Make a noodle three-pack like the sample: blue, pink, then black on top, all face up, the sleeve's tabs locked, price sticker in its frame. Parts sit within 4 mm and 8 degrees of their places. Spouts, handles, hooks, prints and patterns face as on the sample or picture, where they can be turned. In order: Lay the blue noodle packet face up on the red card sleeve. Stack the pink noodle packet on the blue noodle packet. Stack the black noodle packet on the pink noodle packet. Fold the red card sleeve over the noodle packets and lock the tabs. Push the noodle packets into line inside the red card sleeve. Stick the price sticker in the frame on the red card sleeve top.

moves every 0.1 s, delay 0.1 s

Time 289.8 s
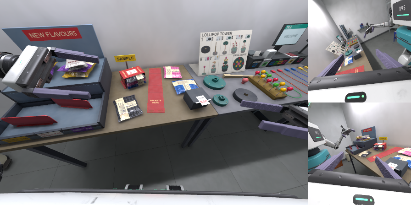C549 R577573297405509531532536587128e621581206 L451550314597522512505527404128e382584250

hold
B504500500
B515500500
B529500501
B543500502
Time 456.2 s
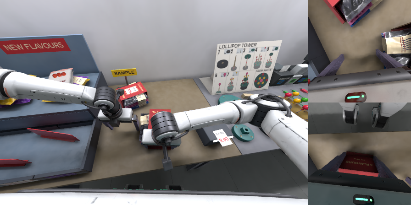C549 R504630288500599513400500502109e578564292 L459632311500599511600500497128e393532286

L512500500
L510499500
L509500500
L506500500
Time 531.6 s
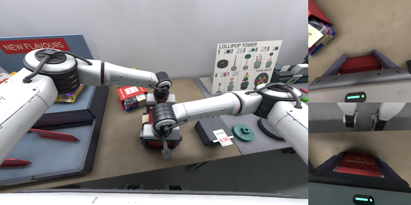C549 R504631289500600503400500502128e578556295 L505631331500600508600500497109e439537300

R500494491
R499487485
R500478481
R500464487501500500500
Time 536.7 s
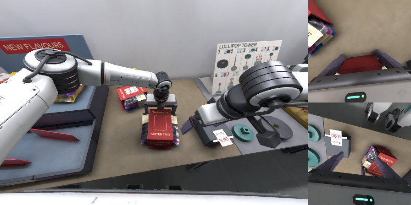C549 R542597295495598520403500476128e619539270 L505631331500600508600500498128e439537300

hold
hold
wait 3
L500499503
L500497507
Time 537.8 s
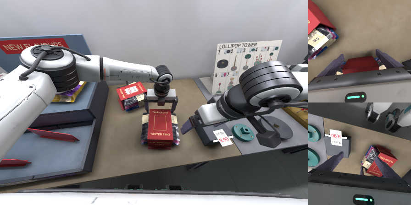C549 R542597295495598520403500476128e619538270 L505625334500600508600500498128e440535300

L498451502501502501500
L495451501502505500500
L490460500504510499500
L484474500507515499500
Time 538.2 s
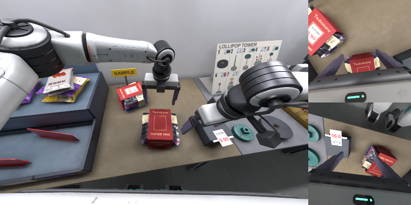C549 R542597295495598520403500476128e619539270 L504603335501599511600500492128e436525299

L485485500507515499500
L489492499505511500500
L494496499503506500500
hold
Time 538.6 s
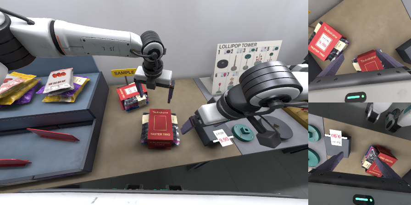C549 R542597295495598520403500476128e620539270 L498597335505598520596500473128e426519297

hold
hold
L503505500498497500500
L507511500496493500500
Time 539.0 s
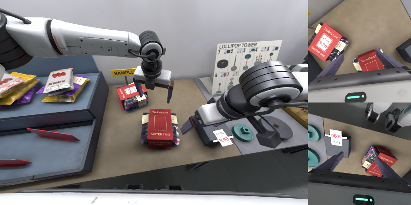C549 R542597295495598520403500476128e620539270 L498597335505598520596500473128e425519296

L513520499493487501500
L517528498492483502500
L514534498494487501500
L508536497497492500500
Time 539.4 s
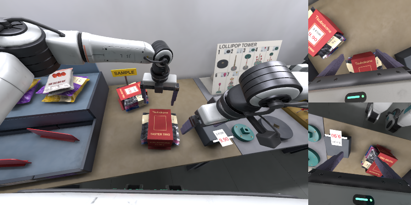C549 R542597295495598520403500476128e619538270 L504607334501599510600500492128e434524299

L503533496e508514502
L501526495500499500500
L500514493
L499504492
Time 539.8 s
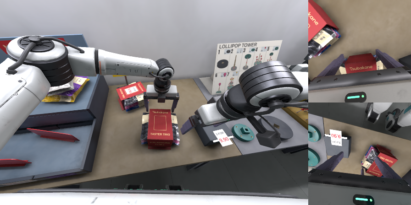C549 R542597295495598520403500476128e619538270 L505620333500600508600500498128e439531300

L499500492
L500500494
L500500497
hold
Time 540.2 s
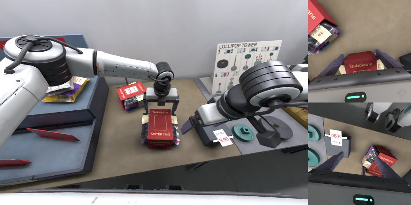C549 R542597295495598520403500476128e619538270 L505621329500600508600500498128e438531300

hold
L500499504
L500496509
L501487511
L500476510500501500500
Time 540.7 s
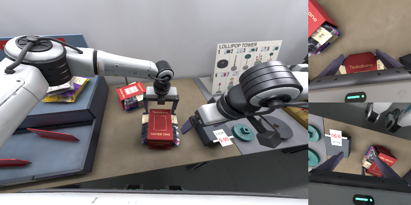C549 R542597295495598520403500476128e619538270 L505620331500600508600500497128e438531300

L497465507502504500500
L493460504503507499500
L487464502506512499500
L483474502508516499500
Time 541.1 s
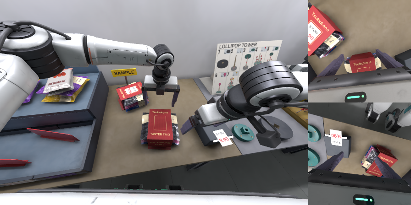C549 R542597295495598520403500476128e619538270 L504606335501599511600500492128e435524299

L487483501506514499500
L492490501503509499500
L496496500501504500500
hold
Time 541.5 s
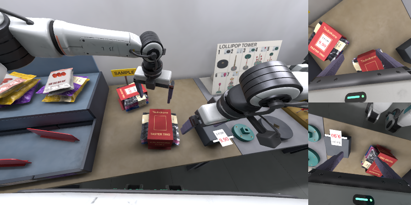C549 R542597295495598520403500476128e620539270 L498597335506598519596500472128e425519297

hold
L503505500499497500500
L507510499497493500500
L513518499494487501500
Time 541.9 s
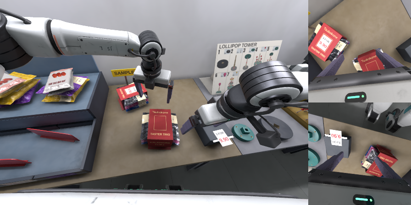C549 R542597295495598520403500476128e620538270 L498598335506598519596500473128e425519297

L516525498493483502500
L514531498494486501500
L510534498496491500500
L504534498498496500500
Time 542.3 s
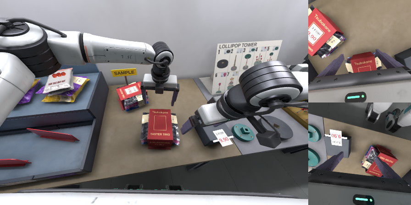C549 R542597295495598520403500476128e619538270 L504608334501599510600500494128e436525299

L501529497
L500518494
L500507491
L500501491
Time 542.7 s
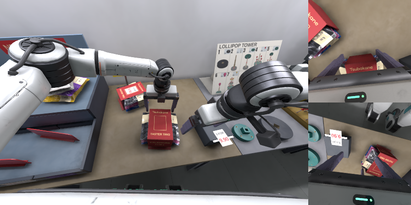C549 R542597295495598520403500476128e619538270 L505620333500600508600500497128e438532300

L500500492
L499500493
L499500495
L500500497
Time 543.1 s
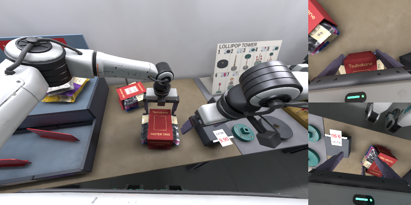C549 R542597295495598520403500476128e619538270 L505621329500600509600500497128e437532300

hold
hold
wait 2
L500500504
L500500509
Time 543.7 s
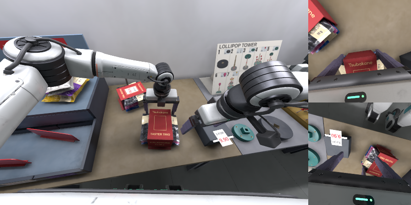C549 R542597295495598520403500476128e619538270 L505621328500600509600500497128e437531300

L501500510
L501500510
L500500506
hold
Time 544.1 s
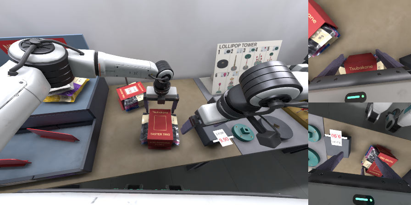C549 R542597295495598520403500476128e619538270 L505621332500600508600500497128e438532300

hold
hold
hold
L500496502
L500490503
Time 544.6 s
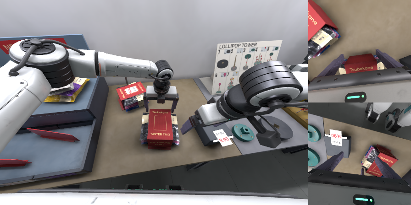C549 R542597295495598520403500476128e619538270 L505621333500600508600500497128e438533300

L500482503
L500474503e499483498
L496466503502504500500
L491463501504509500500
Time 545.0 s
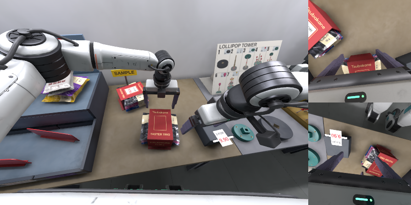C549 R542597295495598520403500476128e619539270 L505611334501600509600500496128e438528299

L486469501506513499500
L484477501507515499500
L488486501505513499500
L493492501503508499500
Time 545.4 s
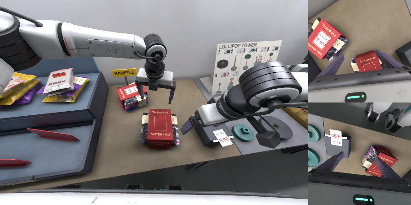C549 R542597295495598520403500476128e620539270 L499599335505598518597500476128e428520297

L497496500502503500500
hold
hold
hold
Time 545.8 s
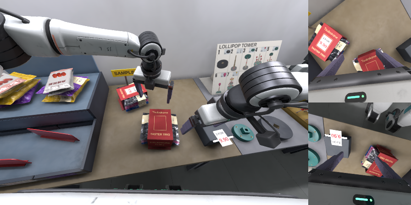C549 R542597295495598520403500476128e619539270 L498597335506598520596500472128e424518296

hold
B499500500
B493500500
B480500500
B466500500
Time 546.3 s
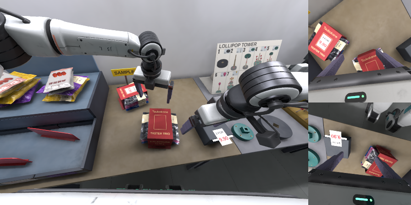C549 R542598295495598520403500476128e619538270 L498598335506598520596500472128e424518297

B455500500
B447500500
B442500500
B440500500
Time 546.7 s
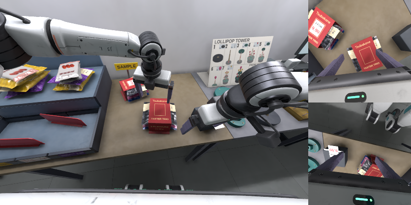C549 R542597295495598520403500476128e619539273 L498598335506598520596500472128e424518299

B443500500
B450500500
B460500501
B472500501
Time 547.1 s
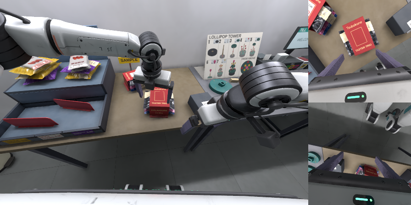C549 R542597295495598520403500476128e620539272 L498597335506598520596500472128e424518299

B485500500
hold
hold
hold
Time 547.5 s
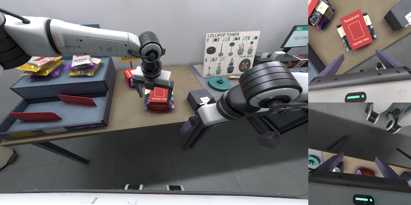C549 R542597295495598520403500476128e619539269 L498597335506598520596500472128e424518296

hold
hold
hold
hold
R499502496497502501500 L500500504501503499487
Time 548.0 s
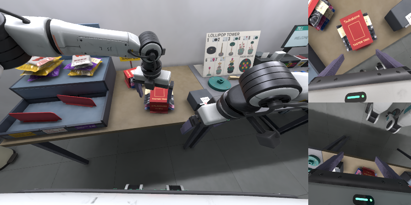C549 R542597295495598520403500476128e619539270 L498597335506598520596500472128e424518296

R498504491494505503490 L499501510502507497460
R496507485488510505500 L498502518503514494460
R493509478483515507482 L497503525505520492460
R491509475481517509500 L497504531507523491500
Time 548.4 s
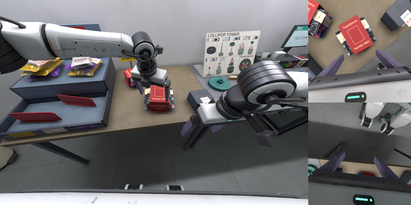C549 R541600290491599507401492488110e620540269 L497598341515596522590496457120e420521296

R491508474479518510491 L497503534509525490460
R490506475478519509500 L497502534511526489460
R488503477479520509492 L497502533512525489460
R488500480479520509500 L497502531513523491460
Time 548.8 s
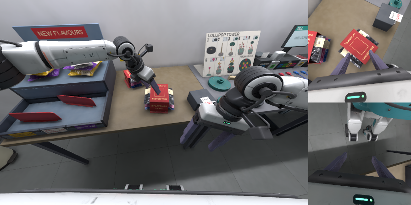C549 R536603279475595481405480521093e622544265 L496599355539589525567492426064e410531295

R488497484479520508492 L497502528512520492460
R487495487479521507500 L498501521509514494465
R487493491479521507492 L499501513507508496500
R488491494479521507500 L500500505504504499500
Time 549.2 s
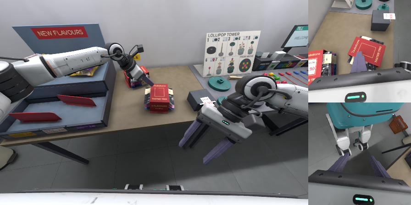C549 R531601272456582463420482557077e626547260 L495600366555580526545498411000e407541294

R489490498480521506492e506500488 L500500501501501500500
R490490502480521506500
R491490506479521506492
R492490509479521505500
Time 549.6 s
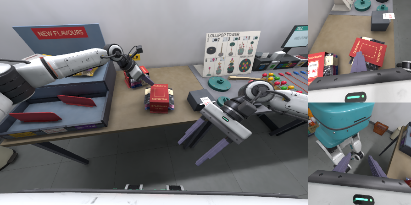C549 R527598272438566458441495580069e628548254 L495600367556579526543500410000e407542294

R494490513480521505492
R496491516480522505500
R498491519479522505493
R500493522479521505500
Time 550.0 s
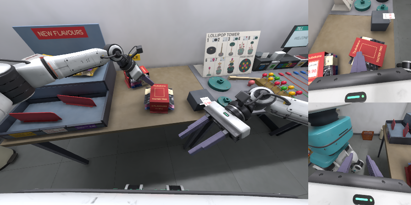C549 R524593278418545465473524593046e630550249 L495600367556579526543500410000e407542294

R503494524480521504494
R506496525480522504500
R509498527480522505496
R513500529480522505500
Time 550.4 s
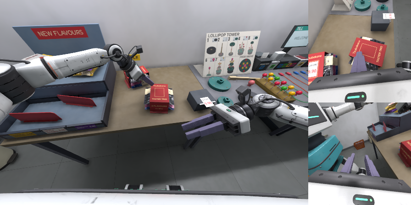C549 R525591288408532480498549587040e632550244 L495600367556579526543500410000e407542293

R516502531479522505497
R519504531479521505500
R522506531480521505500
R526508531480522505500
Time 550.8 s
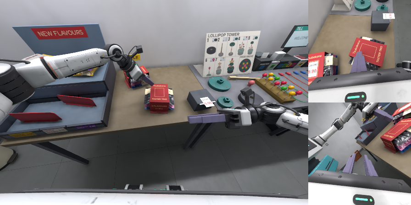C549 R533592303402521506520577560033e633549239 L495600367556579526543500410000e407542293

R530510530480523505500
R533513529481523505500
R536515527481522506500
R540517525481522506500
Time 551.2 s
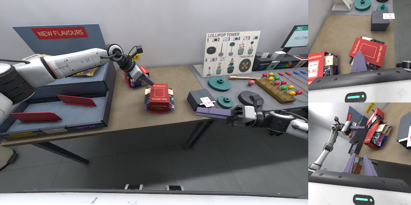C549 R547597316408520533529593525033e635547234 L495600367556579526543500410000e407542294

R543519522481523506500
R546520520481523506500
R548521518482523506500
R545520515484521506500
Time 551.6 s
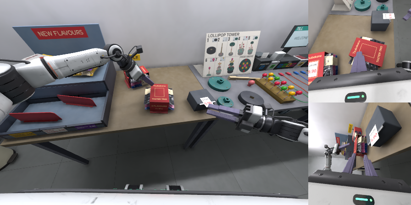C549 R567605326421525556521597487033e635545229 L495600367556579526543500410000e407542294

R538518511487517505500
R527512508491512503500
R516508505494508502500
R507503502
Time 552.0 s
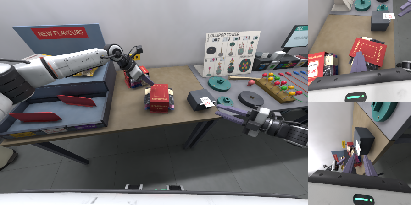C549 R581612330434531568509594467033e636543227 L495600367555579526543500410000e407542293

hold
hold
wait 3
R499500501
hold
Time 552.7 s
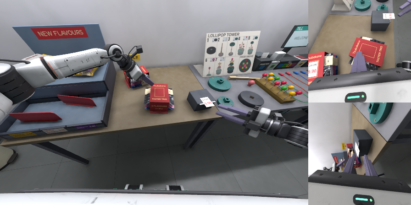C549 R582613331435531569508593465033e636543227 L495600367555579526543500410000e407542293

hold
hold
R498500503
R495501506
R491502510
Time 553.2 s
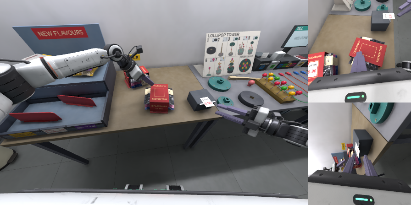C549 R581613332435531569508593465033e636544227 L495600367555579526543500410000e407542294

R488502513
R487501514
R488500514500501500500
R491500511
